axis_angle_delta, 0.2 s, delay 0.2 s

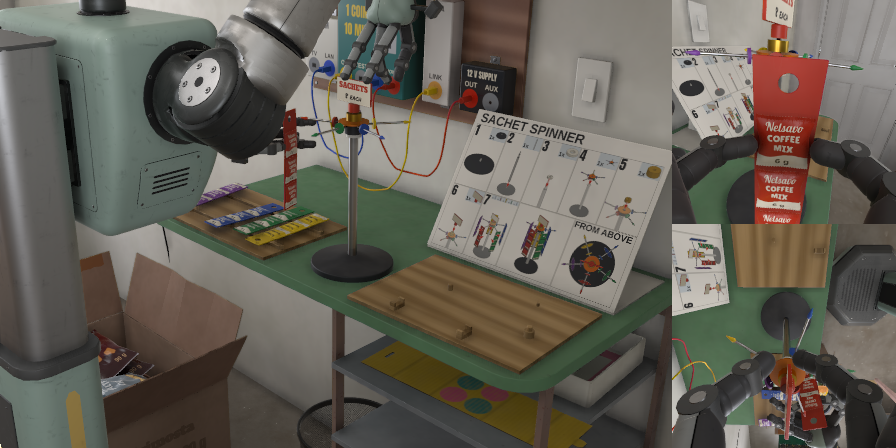R 549 -90 390, 0 0 -100, -100 -8 0, 13, tips 0 -16 145, 23 103 129, 0 15 146, -23 102 129. L 492 110 234, 32 -95 0, -95 -32 1, 38, tips 0 29 129, 23 -89 139, 0 -27 131, -23 -88 139. Base. Camera -553 -1020 682, 67 65 -37, 70 -72 0

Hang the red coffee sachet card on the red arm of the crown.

right position: 0.0 0.0 0.0; gripper: 1.4; thumb: 0.0 0.0 0.0; index: 0.0 0.0 0.0; middle: 0.0 0.0 0.0; ring: 0.0 0.0 0.0
left position: 2.2 -2.5 0.2; rotation: 0.35 -0.16 -0.92 1.2; gripper: 2.4; thumb: 0.0 -0.3 -0.1; index: 0.0 -0.1 0.0; middle: 0.0 0.5 -0.2; ring: 0.0 0.0 0.0
base: 0.0 0.0 0.0
